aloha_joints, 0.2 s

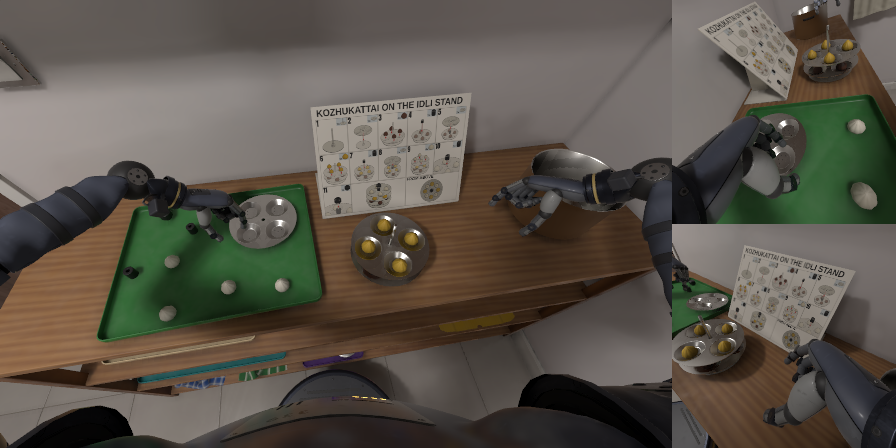R joints 6 55 10 87 95 -81 -19, 463 -419 153, -19 46 -87, 93 38 0, 52, tips 15 1 125, 15 92 126, 6 44 74, -10 40 66, -21 39 60. L joints 56 58 -72 90 108 -54 -34, 502 231 91, -24 -17 -96, -56 83 0, 29, tips 15 -17 124, 15 -77 126, 6 -43 74, -10 -40 66, -21 -39 60. Torso joints 800. Base. Head -3 55. Camera 122 -4 640, 57 -3 -82, -6 -100 0
[0.980, 1.014, -1.257, 1.564, 1.887, -0.946, -0.602, 0.30, 0.015, -0.017, 0.124, 0.015, -0.077, 0.126, 0.006, -0.043, 0.074, -0.010, -0.040, 0.066, -0.021, -0.039, 0.060, 0.104, 0.963, 0.182, 1.516, 1.655, -1.416, -0.339, 0.54, 0.015, 0.001, 0.125, 0.015, 0.092, 0.126, 0.006, 0.044, 0.074, -0.010, 0.040, 0.066, -0.021, 0.039, 0.060, 0.800, 0.000, 0.000, 0.000, -0.060, 0.960]

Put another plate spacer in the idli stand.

[0.941, 1.033, -1.209, 1.427, 1.960, -0.947, -0.640, 0.30, 0.015, -0.016, 0.124, 0.015, -0.078, 0.126, 0.006, -0.043, 0.074, -0.010, -0.040, 0.066, -0.021, -0.039, 0.059, 0.105, 0.963, 0.181, 1.515, 1.655, -1.416, -0.340, 0.54, 0.015, 0.001, 0.125, 0.015, 0.092, 0.126, 0.006, 0.044, 0.075, -0.010, 0.040, 0.066, -0.021, 0.039, 0.060, 0.800, 0.000, 0.000, 0.000, -0.061, 0.960]
